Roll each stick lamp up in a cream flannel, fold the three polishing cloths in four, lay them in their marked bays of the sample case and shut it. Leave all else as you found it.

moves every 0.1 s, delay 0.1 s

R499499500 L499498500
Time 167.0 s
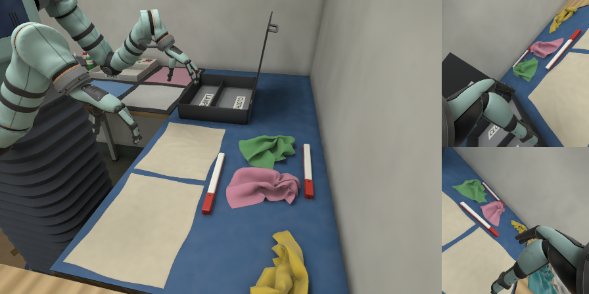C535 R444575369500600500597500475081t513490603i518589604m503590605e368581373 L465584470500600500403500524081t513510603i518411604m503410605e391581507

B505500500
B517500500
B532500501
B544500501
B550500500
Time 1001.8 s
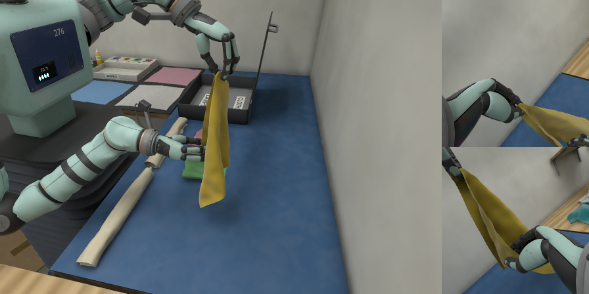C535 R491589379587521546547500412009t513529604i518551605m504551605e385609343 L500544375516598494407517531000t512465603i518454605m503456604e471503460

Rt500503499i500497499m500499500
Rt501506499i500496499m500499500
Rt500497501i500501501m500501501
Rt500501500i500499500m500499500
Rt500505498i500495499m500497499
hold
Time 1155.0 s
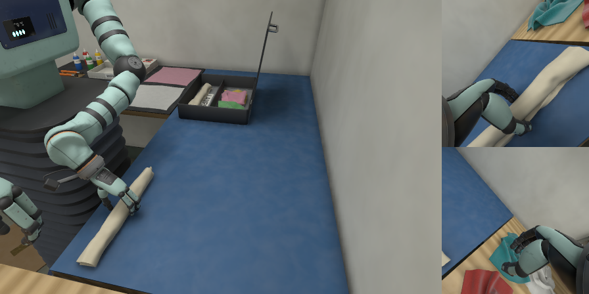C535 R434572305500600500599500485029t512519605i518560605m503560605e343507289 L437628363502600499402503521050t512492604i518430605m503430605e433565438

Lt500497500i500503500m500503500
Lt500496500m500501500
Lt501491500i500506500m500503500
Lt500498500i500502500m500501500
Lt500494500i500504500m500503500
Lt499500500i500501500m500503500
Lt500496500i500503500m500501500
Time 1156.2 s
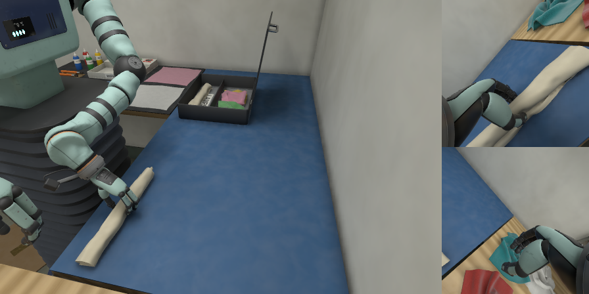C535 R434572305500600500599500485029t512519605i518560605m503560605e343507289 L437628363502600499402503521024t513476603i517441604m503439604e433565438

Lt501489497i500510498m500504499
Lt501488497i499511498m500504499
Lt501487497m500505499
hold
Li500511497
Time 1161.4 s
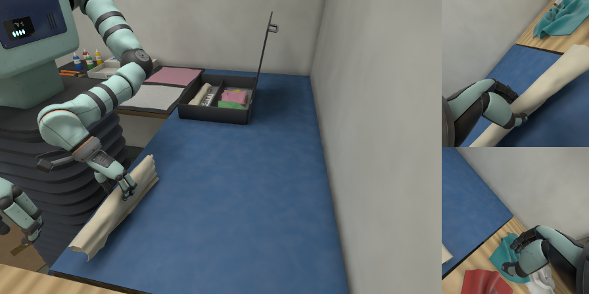C535 R434572305500600500599500485029t512519605i518560605m503560605e343507289 L438615363502600500402502521023t512477604i518443606m504441605e439561439

hold
hold
hold
hold
hold
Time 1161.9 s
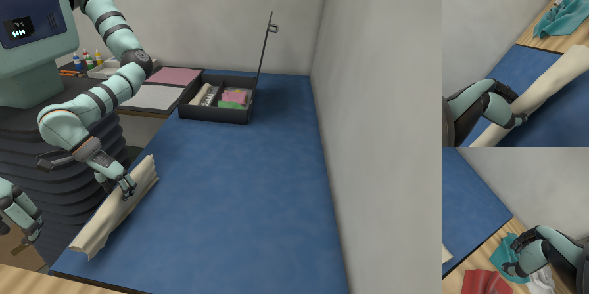C535 R434572305500600500599500485029t512519605i518560605m503560605e343507289 L438615363502600500402502521023t512477604i518443606m504442605e439561439

hold
hold
hold
hold
hold
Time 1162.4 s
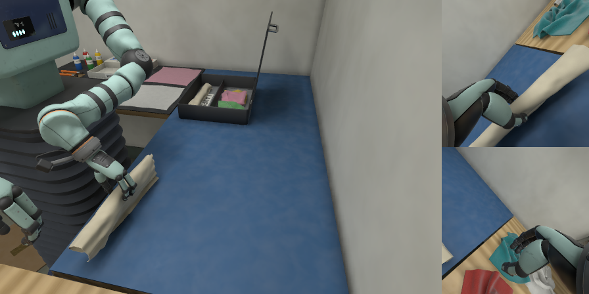C535 R434572305500600500599500485029t512519605i518560605m503560605e343507289 L438615363502600500402502521023t512477604i518443606m504442605e439561439

hold
hold
hold
hold
hold
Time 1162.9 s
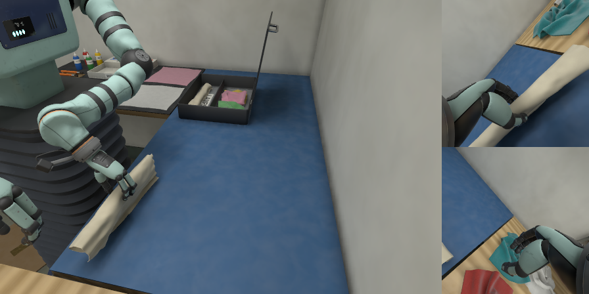C535 R434572305500600500599500485029t512519605i518560605m503560605e343507289 L438615363502600500402502521023t512477604i518443606m504442605e439561439

hold
hold
hold
hold
L503491506
L507483512e514494508
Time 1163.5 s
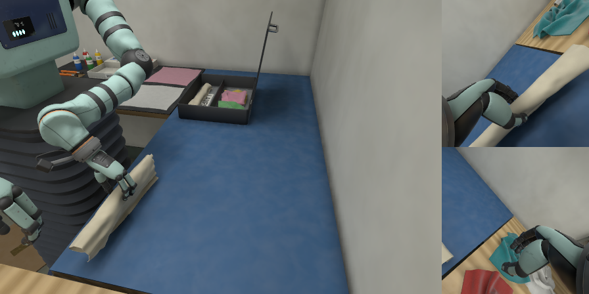C535 R434572305500600500599500485029t512519605i518560605m503560605e343507289 L438615363502600500402502521023t512477604i518443606m504442605e439561439

L510479515499499501500e521488510
L511477517
L513476519500500501500e511500519
L513477521500499501500e510502521
L512480522500499501500
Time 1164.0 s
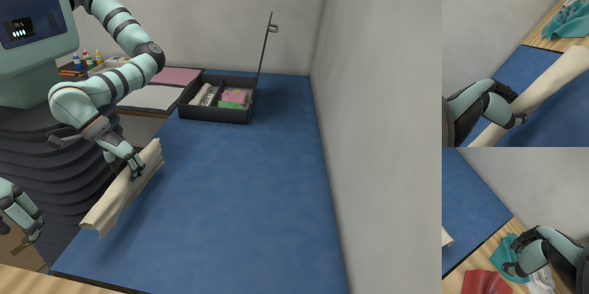C535 R434572305500600500599500485029t512519605i518560605m503560605e343507289 L444604371501600499402501521023t512477604i518443606m504442605e447558447

L512484523
L511489524500499501500
L511493526
L512494529
L512494531500499500500e510495529
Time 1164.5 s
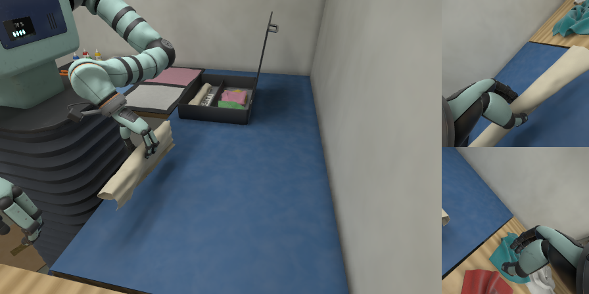C535 R434572305500600501599500485029t512519605i518560605m503560605e343507289 L450597384499600498402499519022t512477604i518443606m504442605e453559460

L512495533500499501500
L512495534500499501500
L513496535
L513496536500499501500
L513496538e504488538
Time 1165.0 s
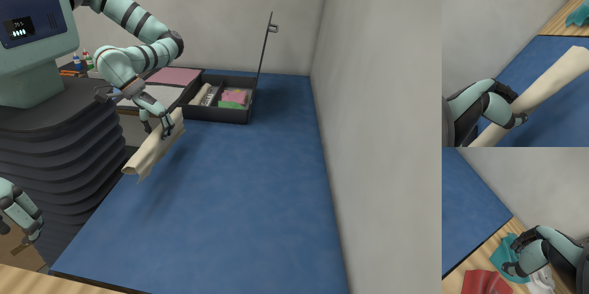C535 R434572305500600500599500485029t512519605i518560605m503560605e343507289 L458595402498600497402499518022t512477604i518443606m504442605e457556479

L513496539501499501500e503486539
L512496539e499485540
L512497539500499500500e496484540
L512497539500499500500
L511498539
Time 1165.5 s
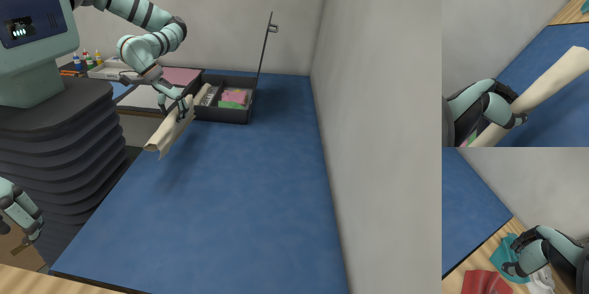C535 R434572305500600500599500485029t512519605i518560605m503560605e342507289 L465593423497600497401497516022t512477604i518443606m504442605e457548502

L510498538
L510498538
L509498538
L508499539
L507499540
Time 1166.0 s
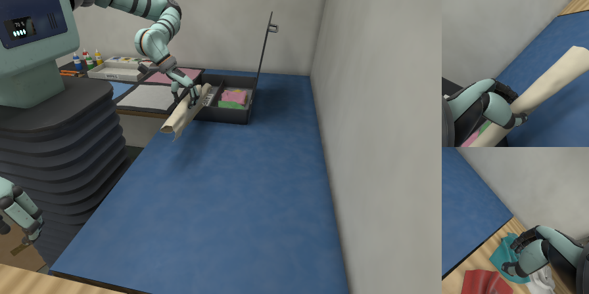C535 R434572305500600500599500485029t512519605i518560605m503560605e342507289 L471593444497600497401497516022t512477604i518443606m504442605e449538523

L508499541e480469530
L507498542500499500500
L506498544
L506498544
L506498544
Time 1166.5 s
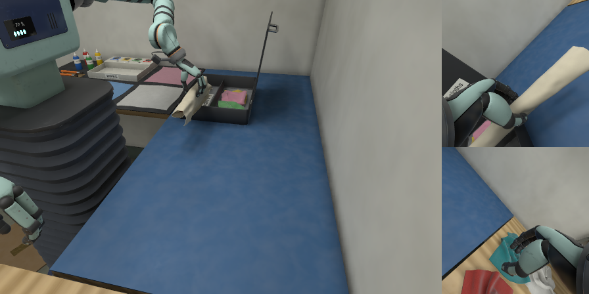C535 R434572306500600500599500485029t512519605i518560605m503560605e343507289 L475593467496600497401497515022t512477604i518443606m504442605e437521540

L505499543
L504499542
L504498541
L504498541500500499500
L503498538
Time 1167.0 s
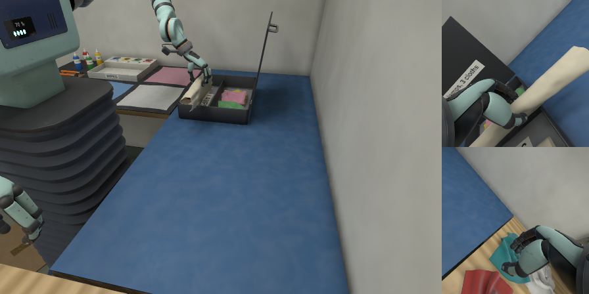C535 R434572306500600500599500485029t512519605i518560605m503560605e343507289 L478593490496600497401497515022t512477604i518443606m504442605e424505546

L502498536
L501499533
L500499531
L500498528
L499499524
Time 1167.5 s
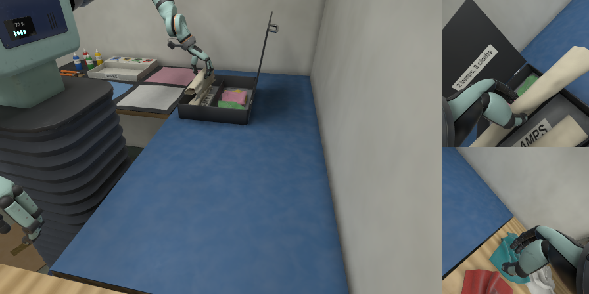C535 R434572306500600500599500485029t512519605i518560605m503560605e343507289 L479593510497600497401498516022t512477604i518443606m504442605e418496547

L497502521500500499500
L496505519
L496510518
L495514518501499499500
L494516516
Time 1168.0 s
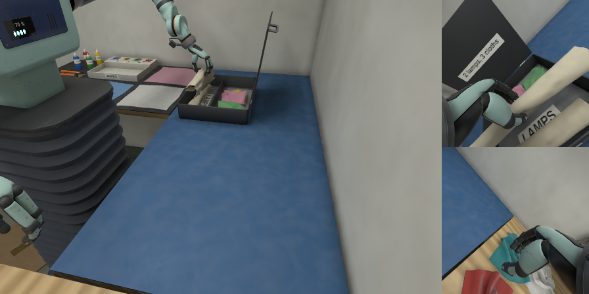C535 R434572306500600500599500485029t512519605i518560605m503560605e343507289 L478596521498600496401499516022t512477604i518443606m504442605e416494548

L494517514500500499500
L494514512
L495510509
L497505505
hold
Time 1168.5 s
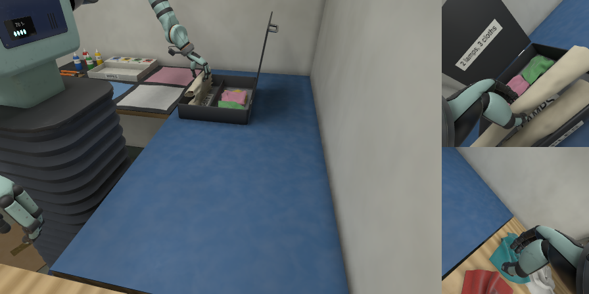C535 R434572306500600500599500485029t512519605i518560605m503560605e343507289 L475605529499600497401500515022t512477604i518443606m504442605e416500549

hold
hold
hold
hold
L500498499
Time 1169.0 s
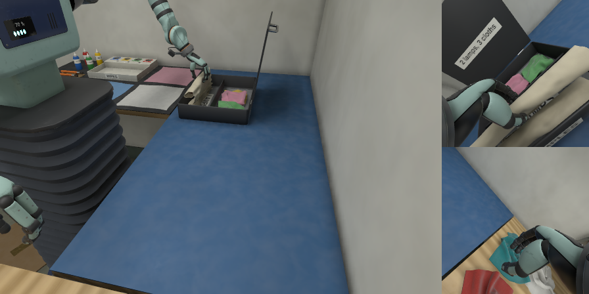C535 R434572306500600500599500485029t512519605i518560605m503560605e343507289 L475606529499600497401500515022t512477604i518443606m504442605e415500549

hold
L500498499
hold
hold
hold
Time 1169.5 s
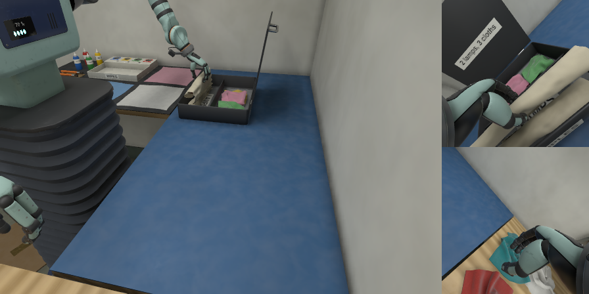C535 R434572306500600500599500485029t512519605i518560605m503560605e343507289 L475605529499600497401500515022t512477604i518443606m504442605e416500549

hold
hold
L499503500
L498508500499500499500
L498511501
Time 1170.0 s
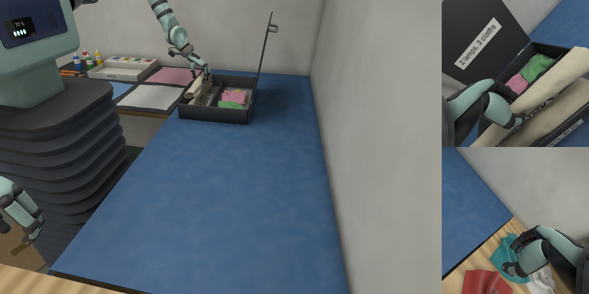C535 R434572306500600500599500485029t512519605i518560605m503560605e343507289 L475606529499600497401500515022t512477604i518443606m504442605e416501549

L499512501
L499511501500500499500e501511501
L499509500500500498500e502509500
L501506499500500498500e499509501
L503505498500500497500e499510501
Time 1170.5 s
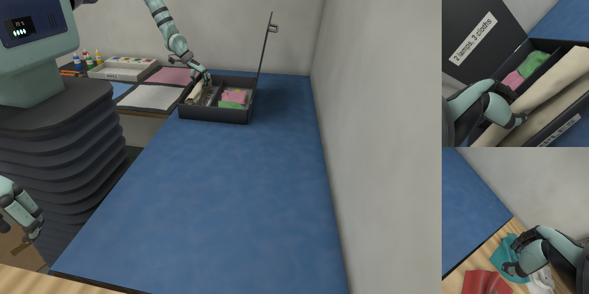C535 R434571306500600500599500485029t512519605i518560605m503560605e342507289 L475613529502600496401502515022t512477604i518443606m504442605e416508550

L506503498499500496500
L509502498499499495500
L509502498499499495500t502483495
L508503498500500495500
L506504498500500494500
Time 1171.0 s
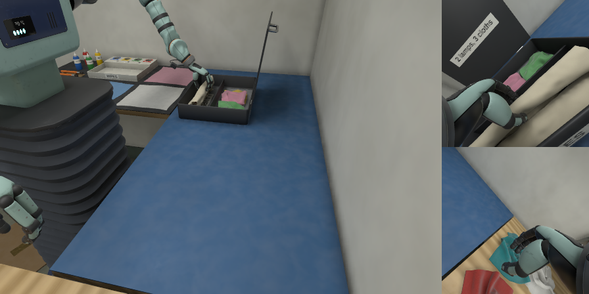C535 R434572306500600500599500485029t512519605i518560605m503560605e343507289 L479616528509599494402510515022t512477604i518443606m504442605e415514550

L505503498499500494500
L504504498499500494500m500506498
L504504498499500494500
L503503499499500495500
L502502500499499496500
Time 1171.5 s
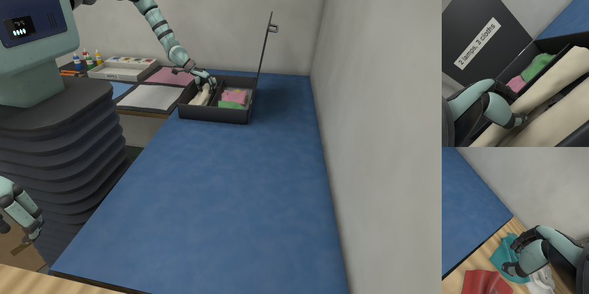C535 R434572306500600500599500485029t512519605i518560605m503560605e343507289 L482619527520598493403521515022t513477604i518443606m504442605e412522551

hold
L500499500500500499500
hold
hold
hold
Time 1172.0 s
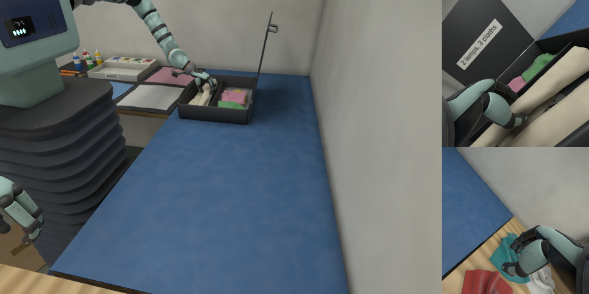C535 R434572306500600500599500485029t512519605i518560605m503560605e343507289 L483620527524597492404525514022t513477604i518443606m504442605e410525551

hold
hold
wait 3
L500500499
L501503499501500499500
L501504499
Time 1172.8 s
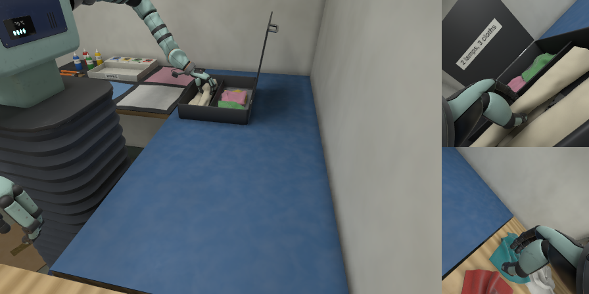C535 R434572306500600500599500485029t512519605i518560605m503560605e343507289 L483621527524597492404525514022t513477604i518443606m504442605e410525550

L501503499501500499500
L501503500501500498500
L501504500
L500503499500500499500
L500502499
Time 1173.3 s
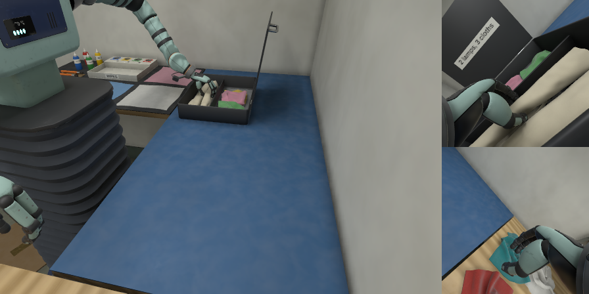C535 R434572306500600500599500485029t512519605i518560605m503560605e343507289 L484624527526596494405527514022t513477604i518443606m504442605e410529550

L500502500501500499500
hold
Li499511497
hold
hold
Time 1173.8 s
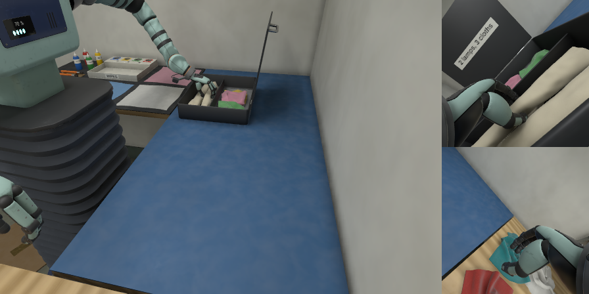C535 R434572306500600500599500485029t512519605i518560605m503560605e343507289 L484625527527596495405528515022t513477604i518443606m504443605e410531549

hold
Lt501486496i500509497m500504499
Lt500495499i500503499m500501500
Lt500502500i500498500m500498500
L499499501t500504500i500497500
Lm500498500
L500499500m500498500
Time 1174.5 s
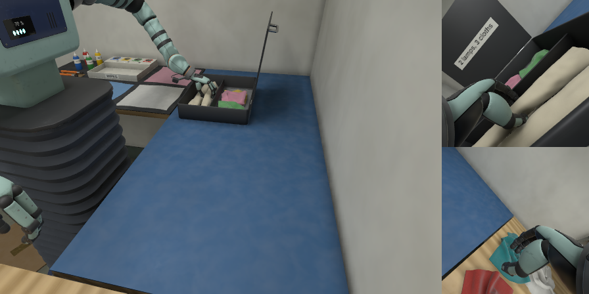C535 R434572306500600500599500485029t512519605i518560605m503560605e343507289 L484625527527596495405528515025t513479605i518442605m504442605e410531549

Lt500501500
Lt500502500i500498500m500496500
Lt500503500i500497500m500494500
Lm500493501
L500498500
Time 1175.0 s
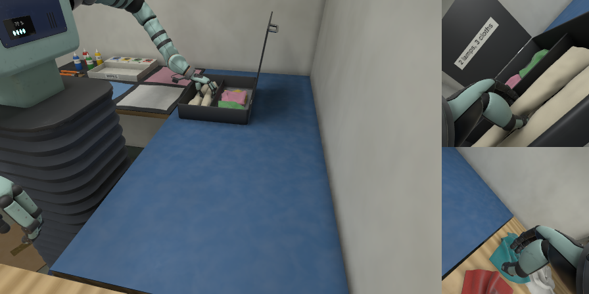C535 R434572306500600500599500485029t512519605i518560605m503560605e343507289 L484625527527596495405528515029t513482604i518439605m504441605e410531549

L500498500t500503500i500499500m499492501
L500497500t500503500i500499500m499492501
L500496500500500501500t500503500
L501494500500500502500t500504500i500498500m500492500
L501492500501500502500t500504500m500492500
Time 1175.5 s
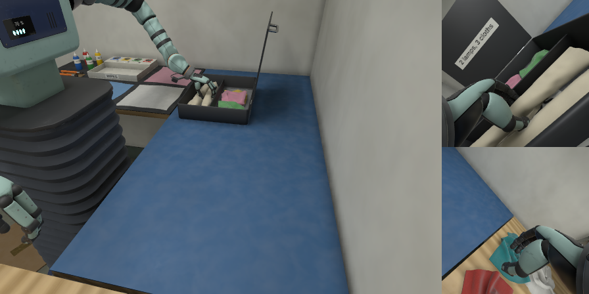C535 R434572306500600500599500485029t512519605i518560605m503560605e343507289 L483624527527596495405527514035t513485604i518437605m503437605e410530550

L501490500501500502500t500503500i500498500m500491500
L501488499501500503500i500498500m500491500
L500488499501501504500i500498500m500495500
L500487500501501503500t500501500i500498500m501500500
L499483500501500504500m500504500
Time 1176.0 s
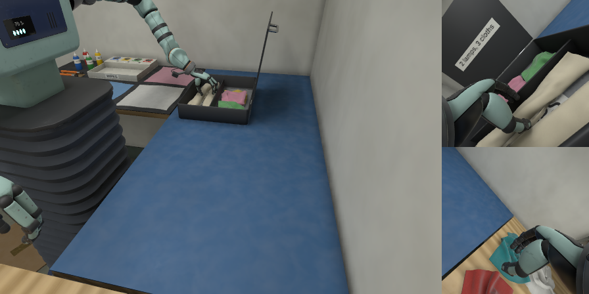C535 R434572306500600500599500485029t512519605i518560605m503560605e343507289 L483619527522598496404522515045t513488604i518434605m503428605e412523550

L498480500501500505500i500498500m500504500
L499476499501500505500m500503500
L499472498501500505500t500501500
L499471498501500506500
L499472498500500506500
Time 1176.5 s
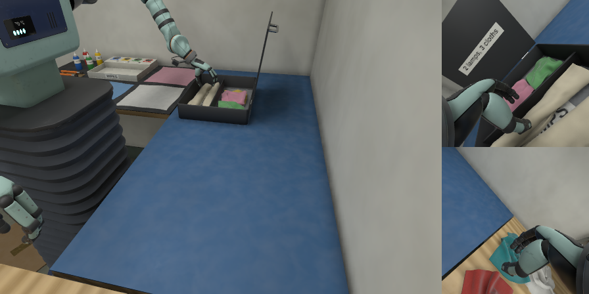C535 R434572306500600500599500485029t512519605i518560605m503560605e343507289 L483608527513599498402514515045t513489604i518432605m503432605e416509550

L498475498500500505500
L498480499500500504500
L499488499500500503500
hold
hold
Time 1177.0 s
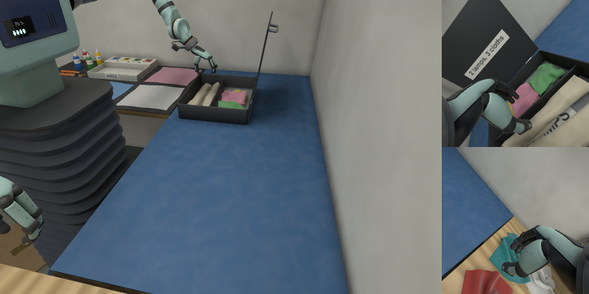C535 R434572306500600500599500485029t512519605i518560605m503560605e343507289 L482597526505600499401505515045t513489604i518432605m503432605e416496548

hold
hold
L504491498
L508483496500501499500t500499500i500501500
L510478495
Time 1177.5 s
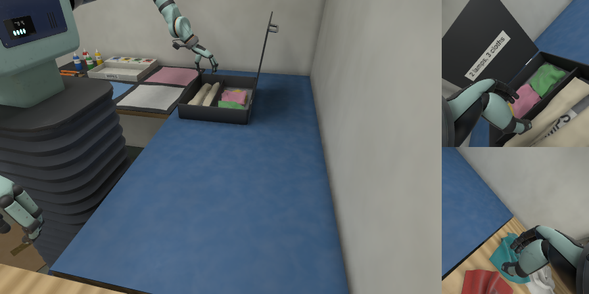C535 R434572306500600500599500485029t512519605i518560605m503560605e343507289 L483595525505600499401505515045t513489604i518432605m503432605e416496548

L512475494500501499500
L513472493500501499500m500501500
L514471493500501499500m500501500
L516470493500501499500t500495500i500503500
L517469492500501499500t500499500i500501500m500502500
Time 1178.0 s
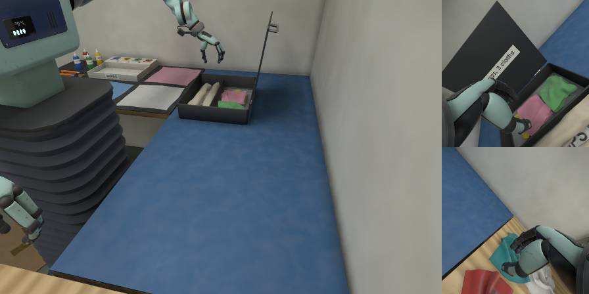C535 R434572306500600500599500485029t512519605i518560605m503560605e343507289 L491581522507600499402507517044t513489604i518433605m503432605e415489546

L517468492500501499500t500496500i500503500
L517468492500501499500t500501500i500501500m500501500
L518470491i499500500m500501500
L518471491499500499500t500501500
L518471492499500498500
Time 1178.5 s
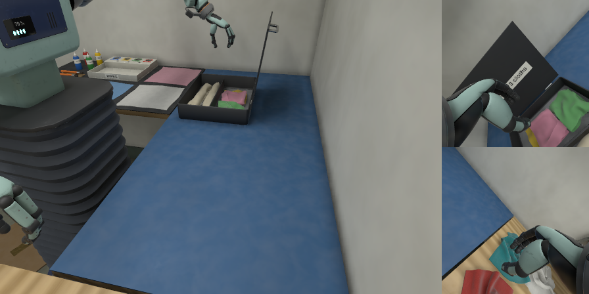C535 R434572306500600500599500485029t512519605i518560605m503560605e343507289 L501564517508600499402508519040t513487604i518435605m504434605e415486545

L519470492t500499500i500501500
L521469491500500498500m500501500
L522469490
L523469490500500498500
L524470490499500497500
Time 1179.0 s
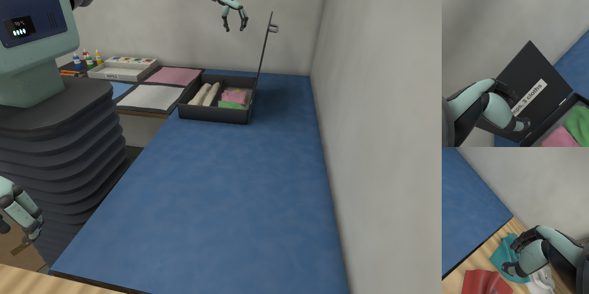C535 R434572306500600500599500485029t512519605i518560605m503560605e343507289 L513548512511599498402511519038t513486604i517436605m504435605e419490545

L524473490t500499500m500501500
L523477490500500498500t500499500m499500500
L522482491t500496500i500503500m500501500
L522488492t500499500i500501500
L522494492
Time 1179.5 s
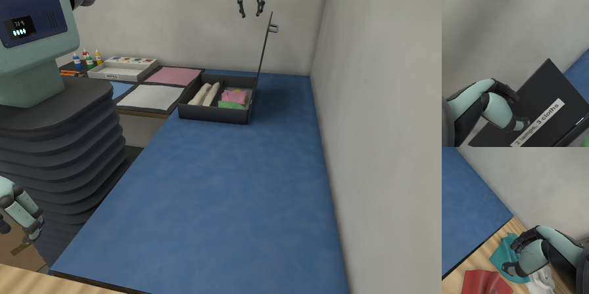C535 R434572306500600500599500485029t512519605i518560605m503560605e343507289 L526536507513599498403513519036t513484604i517437605m503436605e429498543

L522498492
L521499493
L520500493
L517500494
L513499496
